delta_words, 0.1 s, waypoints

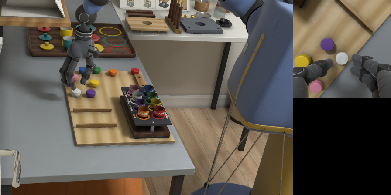R -144 886 1623, -5 100 -5, -65 -7 -75, 40, tips 0 -32 176, 15 30 178, -15 30 178. Base. Camera 960, 7 49 87, 99 -13 0

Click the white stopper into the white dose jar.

R down 25 close 1t500501500i500500500m500500500 B500500500
